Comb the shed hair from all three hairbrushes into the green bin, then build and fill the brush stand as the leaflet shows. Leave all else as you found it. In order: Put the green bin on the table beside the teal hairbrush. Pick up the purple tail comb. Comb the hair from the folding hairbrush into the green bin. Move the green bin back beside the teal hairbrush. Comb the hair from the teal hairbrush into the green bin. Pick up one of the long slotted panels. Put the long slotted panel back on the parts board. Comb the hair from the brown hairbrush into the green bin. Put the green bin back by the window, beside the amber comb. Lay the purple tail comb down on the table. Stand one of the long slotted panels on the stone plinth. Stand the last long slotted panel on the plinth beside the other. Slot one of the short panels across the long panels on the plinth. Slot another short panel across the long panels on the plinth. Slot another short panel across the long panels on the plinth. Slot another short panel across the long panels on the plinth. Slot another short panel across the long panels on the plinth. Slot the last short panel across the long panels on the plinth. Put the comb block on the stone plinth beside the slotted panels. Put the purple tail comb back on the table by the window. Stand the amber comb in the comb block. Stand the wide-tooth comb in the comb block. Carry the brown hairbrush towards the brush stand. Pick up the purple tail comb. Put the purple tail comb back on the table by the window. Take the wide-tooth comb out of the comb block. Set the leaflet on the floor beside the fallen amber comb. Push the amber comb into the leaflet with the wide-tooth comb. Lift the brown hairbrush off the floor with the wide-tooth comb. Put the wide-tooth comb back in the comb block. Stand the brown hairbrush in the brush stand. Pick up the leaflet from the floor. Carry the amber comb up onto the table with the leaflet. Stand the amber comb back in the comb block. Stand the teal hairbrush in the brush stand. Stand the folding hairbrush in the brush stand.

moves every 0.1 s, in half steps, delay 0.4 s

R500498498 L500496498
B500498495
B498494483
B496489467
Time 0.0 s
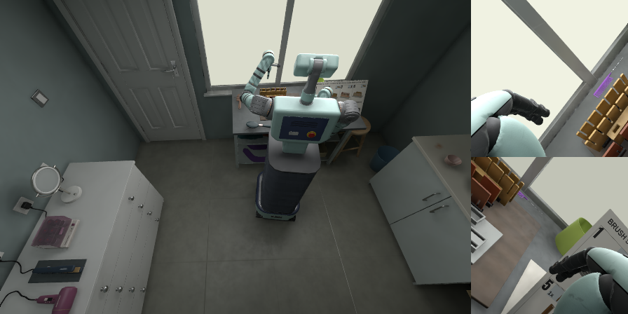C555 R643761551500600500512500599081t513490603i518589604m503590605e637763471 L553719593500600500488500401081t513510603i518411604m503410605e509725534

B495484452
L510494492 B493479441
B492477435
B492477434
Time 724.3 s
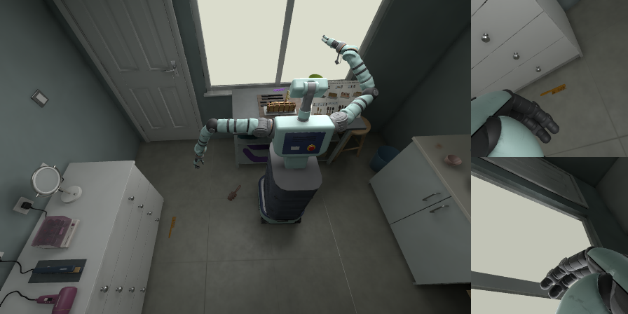C555 R644664597492521597414449504035t512515604i518563606m503563606e707709512 L414839472531595506585469544030t512482605i518439605m503439605e455725471

L512438600488536504500
L512440598488536504500
L514440598488536504500
L514440598488534504500
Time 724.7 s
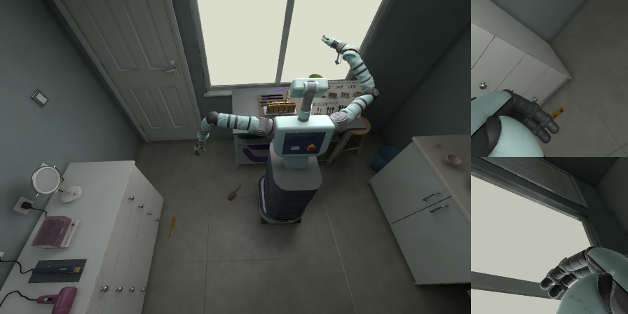C555 R644663596492521597414449504035t512515604i518563606m503563606e707709512 L416826493527596490594476522030t512482605i518439605m503439605e456716474

L514440598490534504500
L514440598488536504500
L514440596488536504500
L514440594490534504500
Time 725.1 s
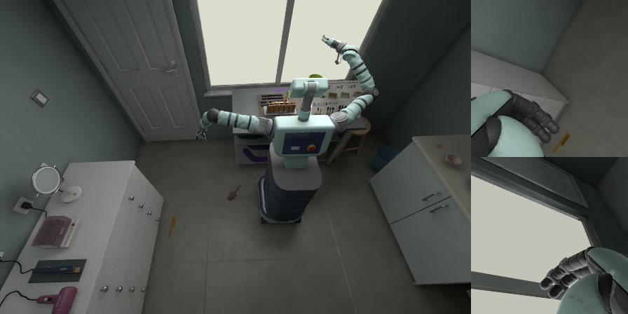C555 R644664597492521597414449504035t512515604i518563606m503563606e707709512 L418813514519595474598480498030t512482605i518439605m503439605e457713477

L521438591492534504500
L531440585494532504500
L547440574498530504500
L562440564504526504500
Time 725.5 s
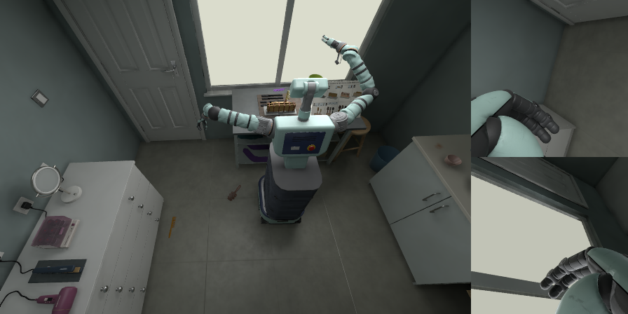C555 R644664597492521597414449504035t512515604i518563606m503563606e707709512 L420800536507592462595482474030t512482605i518439605m503439605e459714485

L578440555510524504500
L590440549512522502500
L596440544514522499500
L596442544514522499500
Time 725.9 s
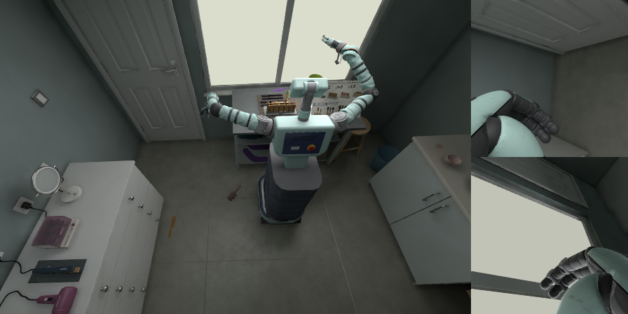C555 R644664597492521597414449504035t512515604i518563606m503563606e707709512 L427787555495591458586483452030t512482605i518439605m503439605e461714493

L596442544514520499500
L598442544514520499500
L596442544514520499500
L594442542514520499500
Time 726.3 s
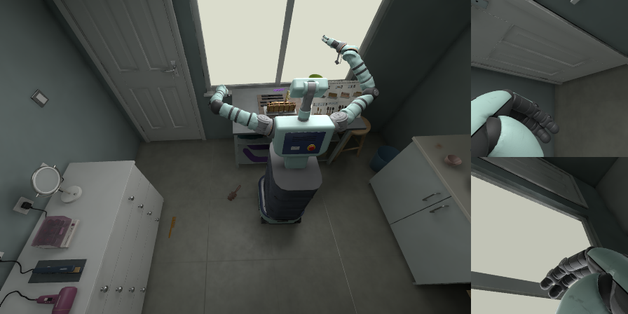C555 R644663596492521597414449504035t512515604i518563606m503563606e707709512 L445774567486594468576489436030t512482605i518439605m503439605e462709493

L596442542514522499500e523484537
L596440544516522499500
L594440544516520499500
L594442542514520499500
